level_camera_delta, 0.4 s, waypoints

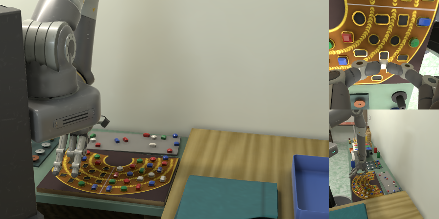R -266 827 1590, -2 100 -10, -18 -10 -98, 10, tips 0 -19 158, 30 118 163, 0 15 161, -30 115 165. Base. Camera 892, 1 37 93, 100 -2 0

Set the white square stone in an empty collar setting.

R499500495499500500498t500501500i500500500m500498499r500506494 B500500500
